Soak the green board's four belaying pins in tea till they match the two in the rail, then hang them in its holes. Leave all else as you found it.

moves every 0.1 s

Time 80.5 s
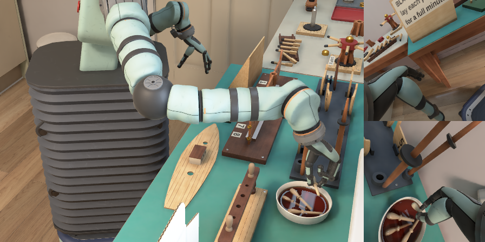C533 R569674458479596483598520494001t513530604i513550605m506537559e482624469 L507694640478596484403478500081t513510603i518411604m503410605e430675670

R500523502
R499520501499501500500
R498514501
R499508501
R499504501
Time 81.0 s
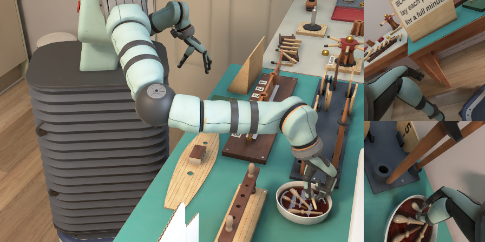C533 R569683458479596483598520492001t513530604i513550605m506537559e483629471 L507694640478596484403478500081t513510603i518411604m503410605e430675670

R499501501
hold
R499499500m500500499
Rt500502499i500497499m499500500
Rt500499500i499500500m499500502
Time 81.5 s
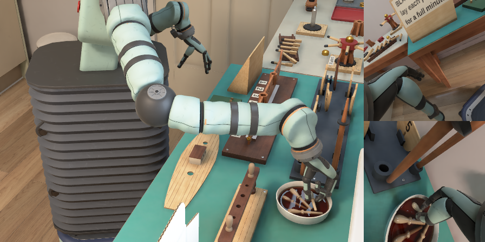C533 R569684458479596483598520492001t513529604i513550605m505537559e483630472 L507694640478596484403478500081t513510603i518411604m503410605e430675670

Rt500497500i500502500m500499503
Rt500497500i500502500
Ri500502500m500500502
Ri500501500
hold
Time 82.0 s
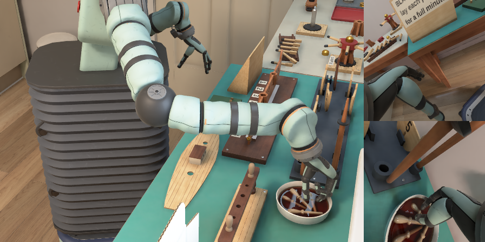C533 R569684458479596483598520492005t513526604i513552605m505536562e483630472 L507694640478596484403478500081t513510603i518411604m503410605e430675670

hold
hold
hold
R499488501
R499477501
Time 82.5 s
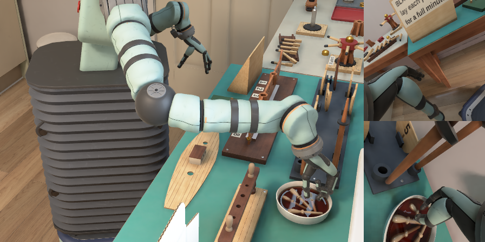C533 R569681458479596482598520492005t513526604i513552605m505536562e483629471 L507694640478596485403478500081t513510603i518411604m503410605e430675670

R497468501500497499500
R494465502501493499500e493486493
R491477502502488498500
R490491502502483497500
R489497501501482497500
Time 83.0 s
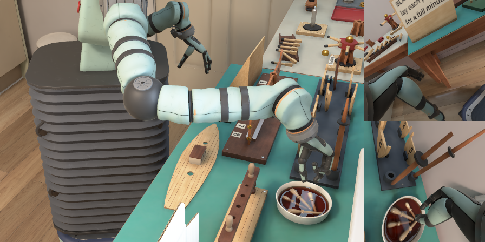C533 R566670458487597481598516514005t513526604i513552605m505536562e477623468 L507694640478596484403478500081t513510603i518411604m503410605e430675670

R488498501502482497500
R488498502502481497500
R488499502502481496500
R488499502502482496500
R488499501501482497500
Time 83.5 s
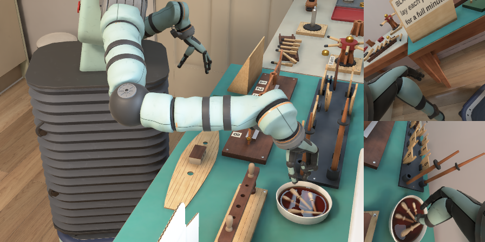C533 R560670459501598482588508547005t513526604i513552605m505536562e470627468 L507694640478596484403478500081t513510603i518411604m503410605e430675670

R488499501501482497500
R488499501502482497500
R490499501502484498500
R492498502501487498500
R494498502500492499500
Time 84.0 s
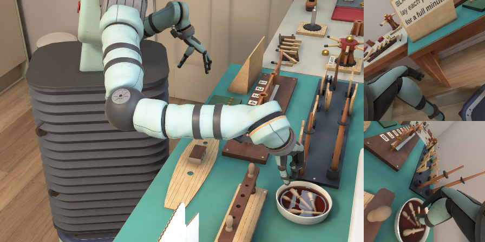C533 R555670460510598486570503571005t513526604i513552605m505536562e467630469 L507694640478596484403478500081t513510603i518411604m503410605e430675670

R496498501500496499500
R498498500500498500500
R498499500500498500500
R499498501
hold
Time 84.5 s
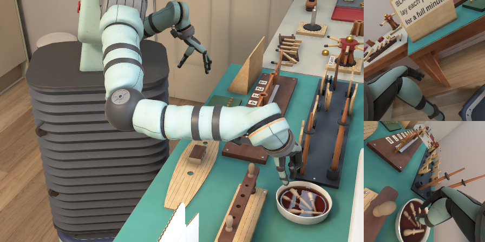C533 R555670460511598486567502574005t513526604i513552605m505536562e467630469 L507694640478596484403478500081t513510603i518411604m503410605e430675670

R499498501
hold
hold
hold
hold
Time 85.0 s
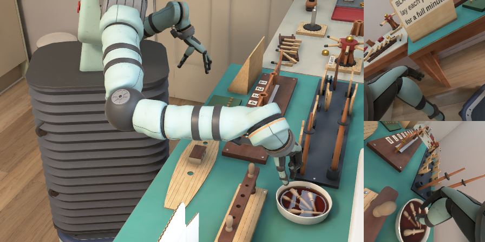C533 R555670460511598486568502574005t513526604i513552605m505536562e467630469 L507694640478596484403478500081t513510603i518411604m503410605e430675670

hold
hold
hold
hold
hold
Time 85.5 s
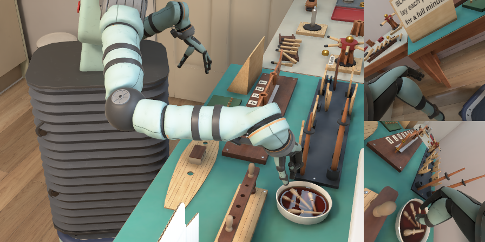C533 R555670460511598486568502574005t513526604i513552605m505536562e467630469 L507694640478596484403478500081t513510603i518411604m503410605e430675670

hold
hold
hold
hold
hold
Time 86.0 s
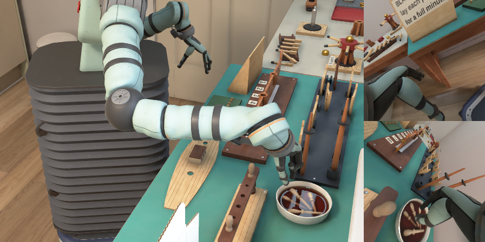C533 R555670460511598486568502574005t513526604i513552605m505536562e467630469 L507694640478596484403478500081t513510603i518411604m503410605e430675670

hold
hold
hold
hold
hold
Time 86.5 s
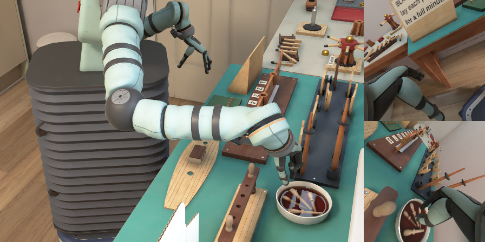C533 R555670460511598486568502574005t513526604i513552605m505536562e467630469 L507694640478596484403478500081t513510603i518411604m503410605e430675670

hold
hold
hold
hold
hold
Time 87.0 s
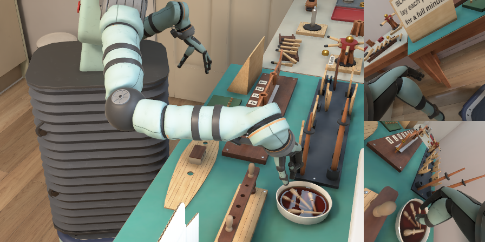C533 R555670460511598486568502574005t513526604i513552605m505536562e467630469 L507694640478596484403478500081t513510603i518411604m503410605e430675670

hold
hold
hold
hold
hold
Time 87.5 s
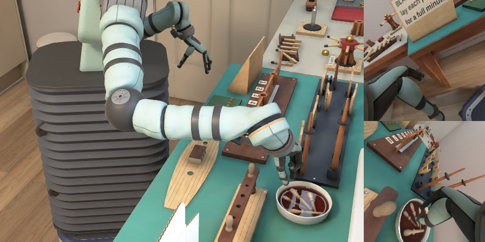C533 R555670460511598486568502574005t513526604i513552605m505536562e467630469 L507694640478596484403478500081t513510603i518411604m503410605e430675670

hold
hold
hold
hold
hold
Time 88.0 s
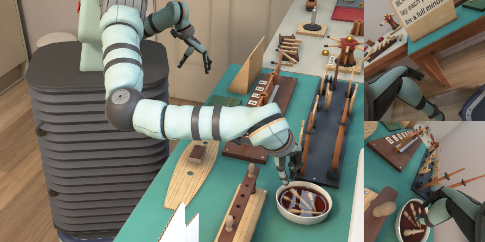C533 R555670460511598486568502574005t513526604i513552605m505536562e467630469 L507694640478596484403478500081t513510603i518411604m503410605e430675670

hold
hold
hold
hold
hold
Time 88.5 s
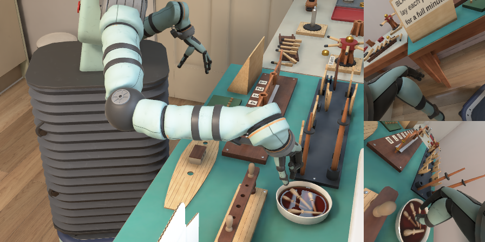C533 R555670460511598486568502574005t513526604i513552605m505536562e467630469 L507694640478596484403478500081t513510603i518411604m503410605e430675670

hold
hold
hold
hold
hold
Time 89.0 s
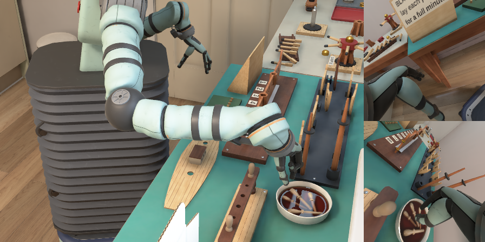C533 R555670460511598486568502574005t513526604i513552605m505536562e467630469 L507694640478596484403478500081t513510603i518411604m503410605e430675670

hold
hold
hold
hold
hold
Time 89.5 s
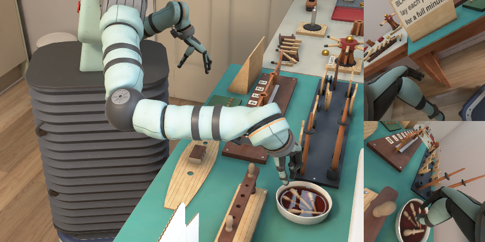C533 R555670460511598486568502574005t513526604i513552605m505536562e467630469 L507694640478596484403478500081t513510603i518411604m503410605e430675670

hold
hold
hold
hold
hold
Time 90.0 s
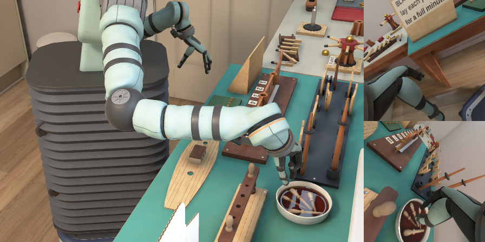C533 R555670460511598486568502574005t513526604i513552605m505536562e467630469 L507694640478596484403478500081t513510603i518411604m503410605e430675670

hold
hold
hold
hold
hold
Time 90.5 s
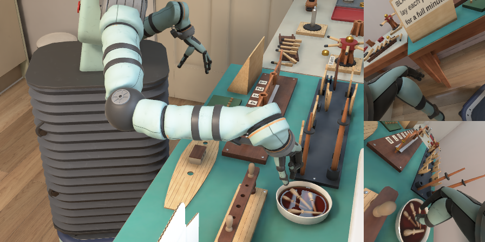C533 R555670460511598486568502574005t513526604i513552605m505536562e467630469 L507694640478596484403478500081t513510603i518411604m503410605e430675670

hold
hold
hold
hold
hold
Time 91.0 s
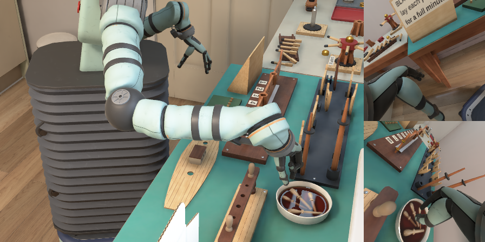C533 R555670460511598486568502574005t513526604i513552605m505536562e467630469 L507694640478596484403478500081t513510603i518411604m503410605e430675670

hold
hold
hold
hold
hold
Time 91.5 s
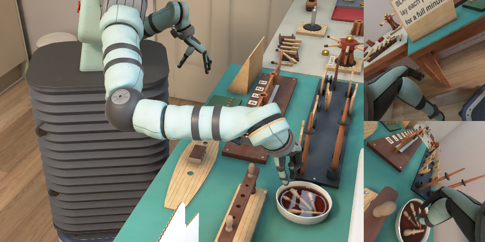C533 R555670460511598486568502574005t513526604i513552605m505536562e467630469 L507694640478596484403478500081t513510603i518411604m503410605e430675670

hold
hold
hold
hold
hold
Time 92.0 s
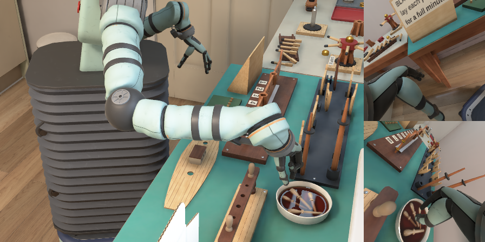C533 R555670460511598486568502574005t513526604i513552605m505536562e467630469 L507694640478596484403478500081t513510603i518411604m503410605e430675670

hold
hold
hold
hold
hold
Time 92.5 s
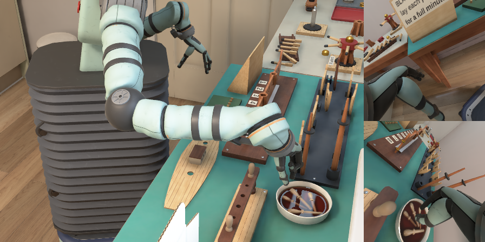C533 R555670460511598486568502574005t513526604i513552605m505536562e467630469 L507694640478596484403478500081t513510603i518411604m503410605e430675670

hold
hold
hold
hold
hold
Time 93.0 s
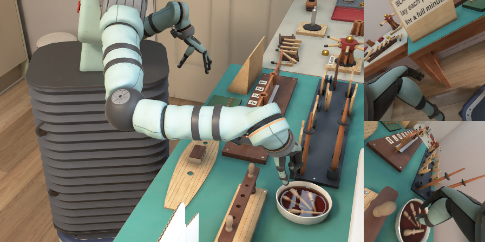C533 R555670460511598486568502574005t513526604i513552605m505536562e467630469 L507694640478596484403478500081t513510603i518411604m503410605e430675670

hold
hold
hold
hold
hold
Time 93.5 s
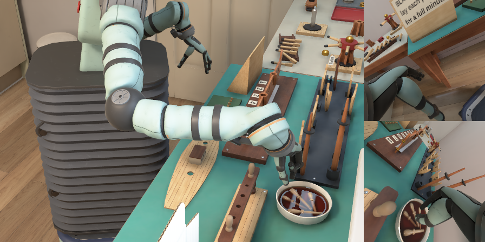C533 R555670460511598486568502574005t513526604i513552605m505536562e467630469 L507694640478596484403478500081t513510603i518411604m503410605e430675670

hold
hold
hold
hold
hold
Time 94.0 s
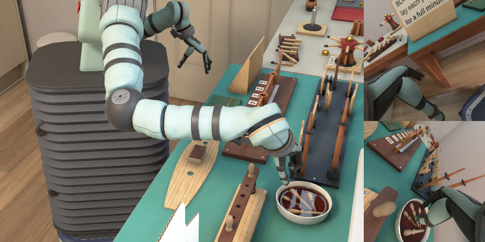C533 R555670460511598486568502574005t513526604i513552605m505536562e467630469 L507694640478596484403478500081t513510603i518411604m503410605e430675670

hold
hold
hold
hold
hold
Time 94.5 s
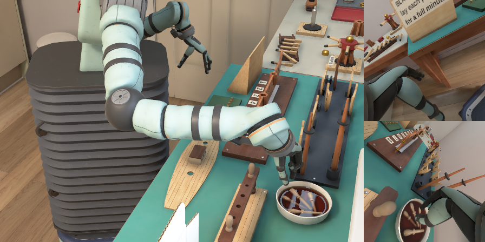C533 R555670460511598486568502574005t513526604i513552605m505536562e467630469 L507694640478596484403478500081t513510603i518411604m503410605e430675670

hold
hold
hold
hold
hold
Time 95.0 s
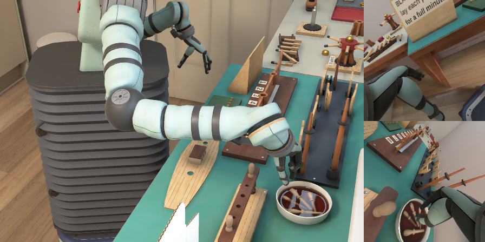C533 R555670460511598486568502574005t513526604i513552605m505536562e467630469 L507694640478596484403478500081t513510603i518411604m503410605e430675670

hold
hold
hold
hold
hold
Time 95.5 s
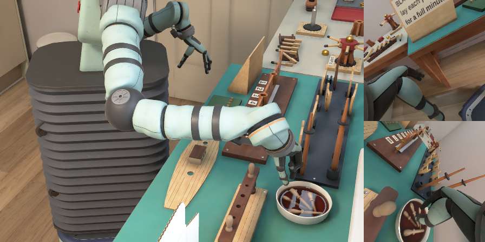C533 R555670460511598486568502574005t513526604i513552605m505536562e467630469 L507694640478596484403478500081t513510603i518411604m503410605e430675670

hold
hold
hold
hold
hold
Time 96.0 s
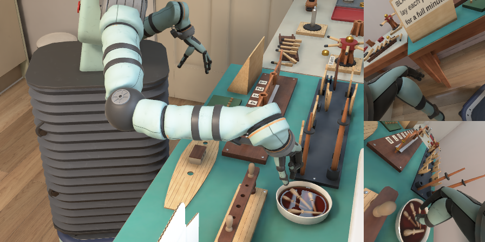C533 R555670460511598486568502574005t513526604i513552605m505536562e467630469 L507694640478596484403478500081t513510603i518411604m503410605e430675670

hold
hold
hold
hold
hold
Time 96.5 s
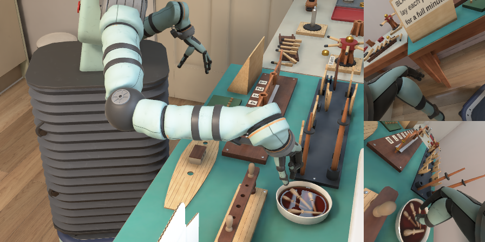C533 R555670460511598486568502574005t513526604i513552605m505536562e467630469 L507694640478596484403478500081t513510603i518411604m503410605e430675670

hold
hold
hold
hold
hold
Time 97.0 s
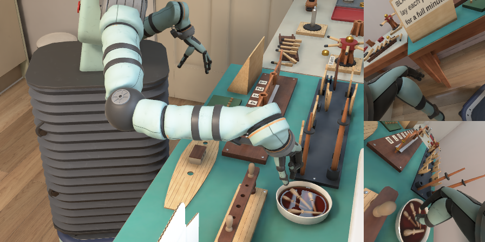C533 R555670460511598486568502574005t513526604i513552605m505536562e467630469 L507694640478596484403478500081t513510603i518411604m503410605e430675670

hold
hold
hold
hold
hold
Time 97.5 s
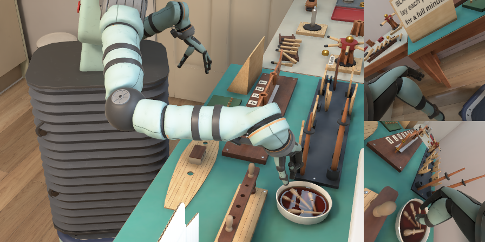C533 R555670460511598486568502574005t513526604i513552605m505536562e467630469 L507694640478596484403478500081t513510603i518411604m503410605e430675670

hold
hold
R499510501502500499500
R499521500503500498500
R499524500502500498500
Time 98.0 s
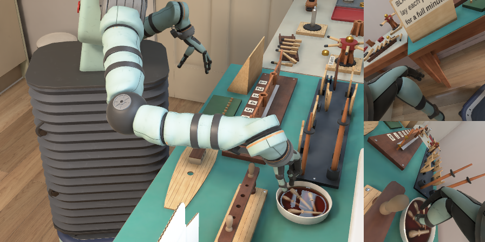C533 R555677459513599489568499574005t513526604i513552605m505536562e468634470 L507694640478596484403478500081t513510603i518411604m503410605e430675670

R499522501501500498500
R499515501
R499509501
R498505501
R498502500
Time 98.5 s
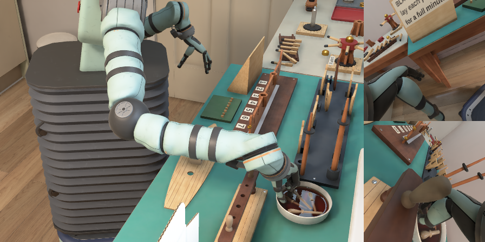C533 R555684460514598490567498574005t513526604i513552605m505536562e468639473 L507694640478596484403478500081t513510603i518411604m503410605e430675670

R499499500
hold
Rt500503500i500498500
Rt500505500i500496500
Ri500496500
